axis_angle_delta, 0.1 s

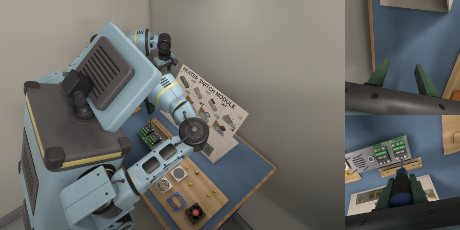R 380 71 209, 7 2 -100, -7 100 1, 29. L 600 317 126, 1 0 -100, -100 0 -1, 51. Base. Camera 79 -553 973, 36 53 -76, 85 -53 4

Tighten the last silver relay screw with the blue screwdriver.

right position: 0.0 0.1 -0.4; rotation: -0.02 -0.01 1.00 27.0; gripper: 0.0
left position: 0.0 0.0 0.0
base: 0.0 0.0 0.0
